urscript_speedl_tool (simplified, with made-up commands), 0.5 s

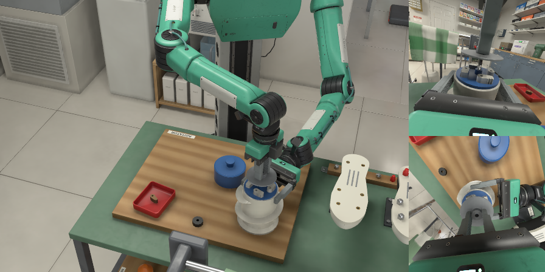R 150 969 1003, 0 100 0, 63 0 77, 25. L 151 1042 1006, -63 0 -78, -78 0 63, 98. Base. Camera 1184, 0 64 77, 100 1 0

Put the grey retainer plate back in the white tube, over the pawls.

right: speedl(in_tool([0.003, 0.000, 0.009, 0.00, 0.00, 0.00]), a=5)
right: rq_move(255)
left: speedl(in_tool([0.000, 0.000, 0.000, 0.00, 0.00, 0.00]), a=5)
left: rq_move(70)
set_base([0.000, 0.000, 0.000])
